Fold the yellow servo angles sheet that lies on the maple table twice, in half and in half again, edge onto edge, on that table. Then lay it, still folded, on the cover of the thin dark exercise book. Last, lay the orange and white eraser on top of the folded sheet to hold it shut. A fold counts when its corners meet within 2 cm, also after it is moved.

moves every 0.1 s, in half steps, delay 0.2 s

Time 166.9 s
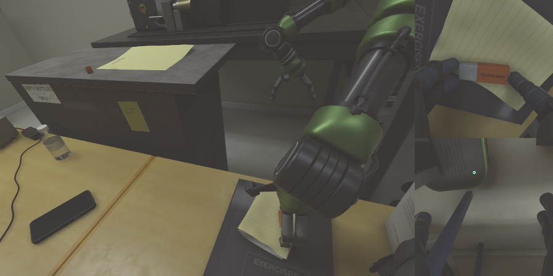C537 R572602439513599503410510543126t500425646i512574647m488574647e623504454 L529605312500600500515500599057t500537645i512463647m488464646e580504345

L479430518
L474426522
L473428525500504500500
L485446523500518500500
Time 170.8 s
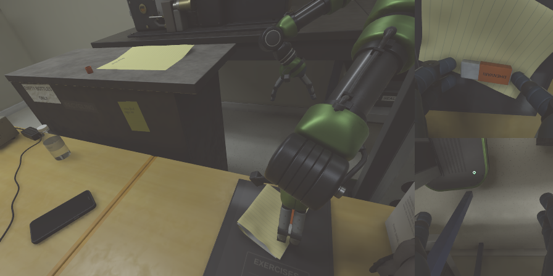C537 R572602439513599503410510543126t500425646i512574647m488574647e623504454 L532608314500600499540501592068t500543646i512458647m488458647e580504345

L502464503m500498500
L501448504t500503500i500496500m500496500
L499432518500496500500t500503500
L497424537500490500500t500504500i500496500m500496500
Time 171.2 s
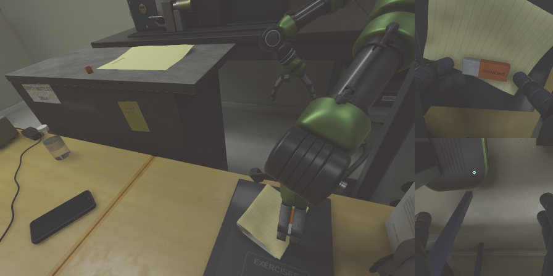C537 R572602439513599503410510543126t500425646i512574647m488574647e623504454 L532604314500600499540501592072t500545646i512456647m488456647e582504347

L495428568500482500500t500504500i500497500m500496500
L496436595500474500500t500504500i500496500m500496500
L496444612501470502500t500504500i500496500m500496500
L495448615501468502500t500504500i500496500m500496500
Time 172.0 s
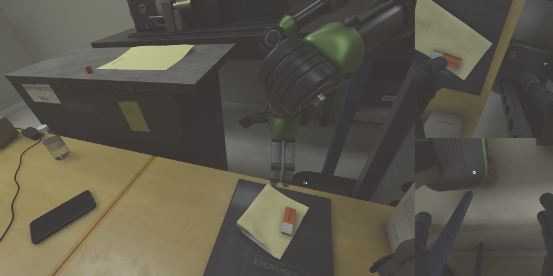C537 R572602439513599503410510543126t500425646i512574647m488574647e623504454 L530584339500600499518501598088t500553646i512448647m488448647e602503359

hold
L501498502
hold
hold
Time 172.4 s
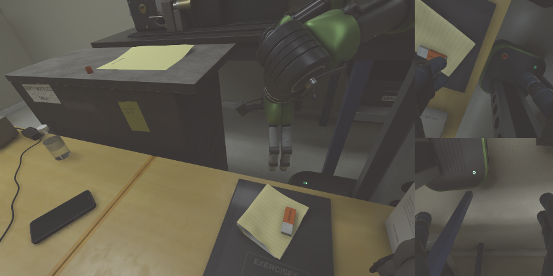C537 R572602439513599503410510543126t500425646i512574647m488574647e623504454 L530582343500600500513500599089t500554646i512448647m488447647e603503359

hold
hold
hold
hold
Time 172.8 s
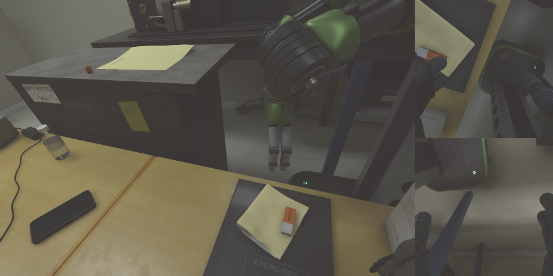C537 R572602439513599503410510543126t500425646i512574647m488574647e623504454 L530582343500600500513500599089t500554646i512448647m488447647e603503359

hold
hold
hold
hold
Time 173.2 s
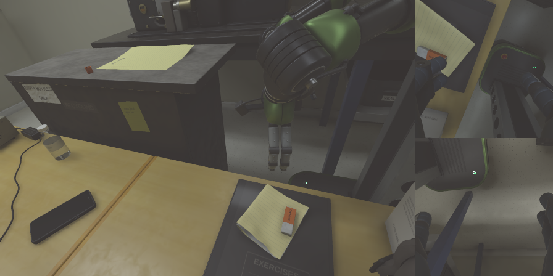C537 R572602439513599503410510543126t500425646i512574647m488574647e623504454 L530582343500600500513500599089t500554646i512448647m488447647e603503359

done
